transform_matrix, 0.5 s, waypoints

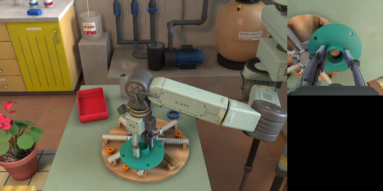R 676 279 127, 0 -1 -100, 54 84 -1, 48. Base. Camera 626 929 775, 5 -83 -56, -100 -4 -2
matrix: -0.843 0.538 -0.002 0.676 0.538 0.843 -0.009 0.279 -0.003 -0.009 -1.000 0.127; gripper: 0.048
base: 0.000 0.000 0.000

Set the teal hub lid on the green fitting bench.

matrix: -0.843 0.538 0.000 0.680 0.538 0.843 -0.003 0.399 -0.001 -0.002 -1.000 0.097; gripper: 0.038
